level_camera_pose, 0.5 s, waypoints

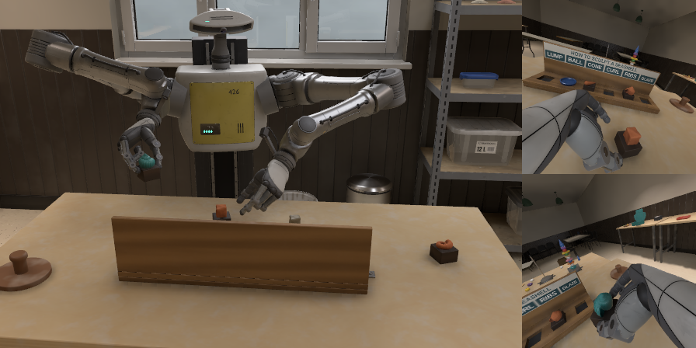R -291 439 1199, 43 65 -63, -83 0 -56, 25, tips 14 21 134, 16 75 136, 7 49 68, -11 47 60. L -51 544 1197, -74 65 -14, -18 0 98, 39, tips 12 -11 134, 16 -87 136, 7 -47 79, -11 -44 71. Base. Camera 601, 0 36 93, 100 1 0
R427610550543565437417500444025t500500500i500500500m500500500r500500500 L487636549426565486482500598039t500500500i500500500m500500500r500500500 B500500500

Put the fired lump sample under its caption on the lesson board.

R427610550543565437418500443010t500516497i502484496r500499500 L487636549425565487482499598045t499504500i500493500m500500502r501501501
